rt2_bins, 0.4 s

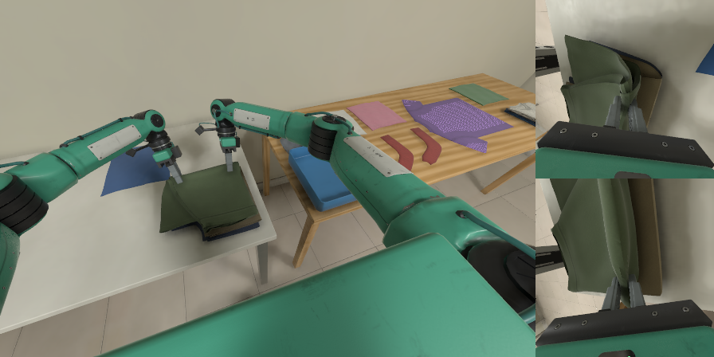R 660 -41 83, -43 13 -89, 90 3 -43, 15. L 661 143 81, -43 -13 -89, 90 -4 -43, 14. Base. Head -18 50. Camera 130 -23 626, 61 -20 -77, -31 -95 0

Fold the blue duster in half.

0 148 128 143 128 128 128 142 148 129 143 128 128 126 143 128 128 128 128 128
